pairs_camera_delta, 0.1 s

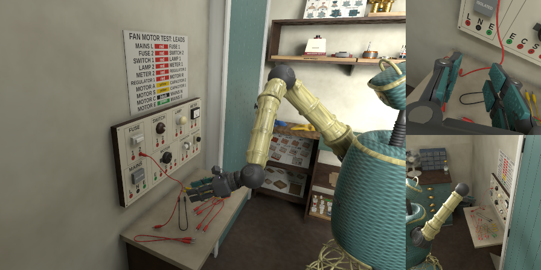R -30 215 916, -87 32 37, 26 -33 91, 44. Base. Camera 1500, 2 -94 -34

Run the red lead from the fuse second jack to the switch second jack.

position x=-8 y=+38 z=+37 rotation rx=-0.7 ry=-7.4 rz=-6.0 grip=+1 | base forward=+0 left=+0 turn_left=+0.1
